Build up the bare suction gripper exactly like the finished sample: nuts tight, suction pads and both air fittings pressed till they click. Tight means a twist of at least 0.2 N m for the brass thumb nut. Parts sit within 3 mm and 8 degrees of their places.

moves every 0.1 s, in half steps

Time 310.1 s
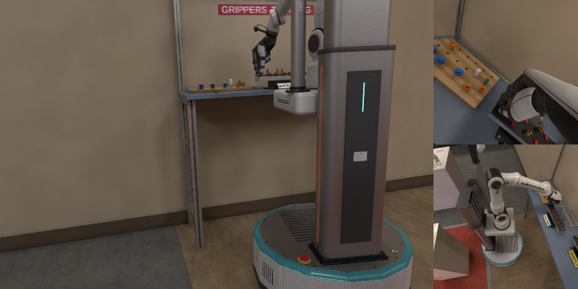C512 R558494696498600501465498594000t521557677i534573678m509573678r486557594l470556585e608383579

R501500498501528498500t501506498i499494499m500496499r500500497
R501500498501530498500m500497499l500500497
R502498501501534498500t501506498r500501498
R502498501501536498500t501506498m500497499
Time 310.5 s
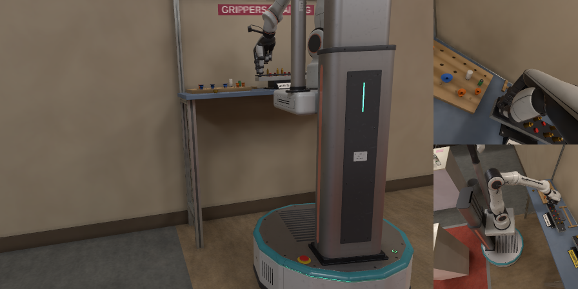C512 R558494696499600502487498599000t521557676i533566677m509572678r486557591l470556582e608383579

R502498501501538498500
R502498501499538497500
R502498501499538497500
R503500499498538499500
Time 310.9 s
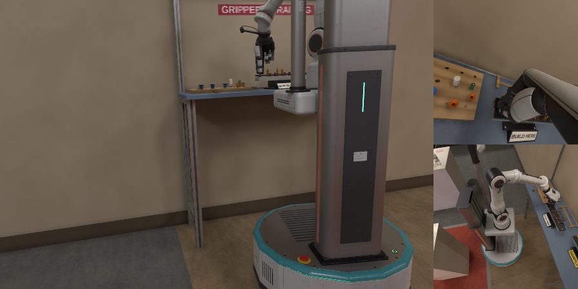C512 R558494696499600502516498599000t521558676i532566677m509571678r486558590l470556581e607383582

R503500499500532500500r500500499
R503500499501518498500
hold
hold
